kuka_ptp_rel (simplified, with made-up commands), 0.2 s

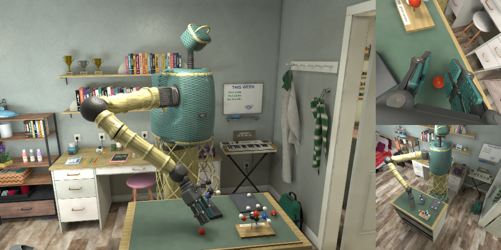R joints 99 60 44 116 27 26 -115, 703 -280 86, 55 31 -77, 53 -85 3, 36. Torso joints 812. Camera 1571 -811 769, -86 44 -25, 46 89 -1

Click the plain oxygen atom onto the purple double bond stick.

PTP_REL {A1 -4.46, A2 2.25, A3 3.62, A4 -1.27, A5 -5.84, A6 -4.23, A7 2.25}
